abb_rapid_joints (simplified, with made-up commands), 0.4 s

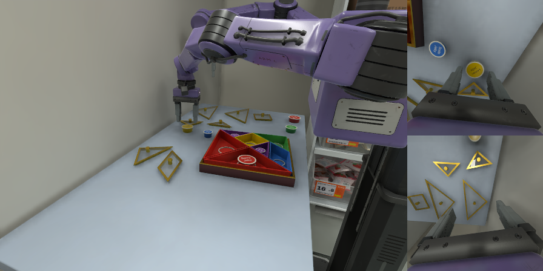R joints 128 42 48 82 90 97 -107, 570 -291 201, 0 0 -100, 96 27 0, 94. L joints 99 -14 58 49 -35 -85 -1, 553 -96 53, 0 0 -100, 99 16 0, 57. Torso joints 726. Base. Camera 192 675 355, 32 -86 -40, -93 -36 1
T_ROB_R: MoveAbsJ [128.3,41.8,47.8,82.5,90.0,96.8,-107.1], v10, fine, tool0;
T_ROB_R: g_MoveTo 94.0;
T_ROB_L: MoveAbsJ [99.3,-13.6,58.4,48.5,-34.9,-85.4,-1.1], v10, fine, tool0;
T_ROB_L: g_MoveTo 57.1;
Set_torso [726.1];
Set_base [0.0,0.0,0.0];

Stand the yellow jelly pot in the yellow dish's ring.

T_ROB_R: MoveAbsJ [128.3,41.8,47.8,82.5,90.0,96.8,-107.0], v10, fine, tool0;
T_ROB_L: MoveAbsJ [96.5,-14.8,56.8,46.6,-36.3,-83.0,-2.4], v60, fine, tool0;
Set_base [-0.1,0.0,0.0];
